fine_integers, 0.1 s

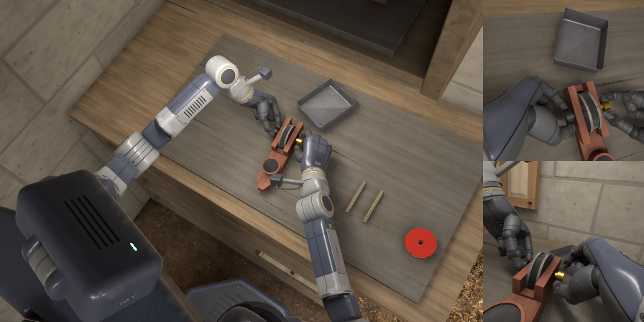R 575 19 63, 37 61 -70, 86 6 50, 9, tips 15 30 124, 16 64 125, 7 45 62, -10 42 56, -22 42 51. L 576 100 59, -42 -61 -67, -82 -7 57, 14, tips 15 -25 124, 16 -63 125, 6 -45 63, -10 -42 56, -22 -42 51. Base. Camera 96 -312 1165, 28 35 -89, 56 -82 -14
57533,1874,6289,-17348,-22180,-11635,930,1532,3017,12387,1595,6401,12475,678,4492,6221,-1001,4208,5604,-2173,4176,5072,57551,9961,5876,18447,-13939,482,1383,1501,-2496,12405,1587,-6252,12509,623,-4504,6291,-1018,-4244,5591,-2184,-4171,5081,0,0,0

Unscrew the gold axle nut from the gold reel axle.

57448,1869,6156,-16811,-23130,-14038,0,1632,4117,12087,1695,5401,12175,678,4494,6212,-1013,4231,5587,-2133,4179,5055,57540,10001,5971,17891,-12570,-1187,9,1501,-3596,12205,1687,-5152,12209,622,-4523,6307,-1043,-4278,5585,-2146,-4171,5066,7,8,1
